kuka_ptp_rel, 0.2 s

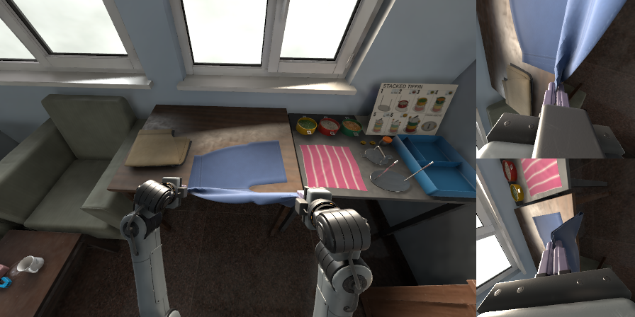R joints 14 -6 -15 129 -12 -101 -79, 512 -93 1023, 66 18 -73, -70 -19 -68, 4. L joints 3 -12 22 132 -37 -100 -66, 457 321 918, 52 14 -84, -81 -22 -54, 5. Torso joints 378. Base. Head 18 52. Camera 231 23 1504, 58 19 -79, 31 -95 0

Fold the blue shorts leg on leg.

R: PTP_REL {A1 4.04, A2 -0.91, A3 0.29, A4 -4.36, A5 0.16, A6 0.58, A7 0.02}
R: GRIP(0.0)
L: PTP_REL {A1 2.59, A2 0.83, A3 0.09, A4 -2.00, A5 0.49, A6 -0.78, A7 -0.33}
L: GRIP(0.0)
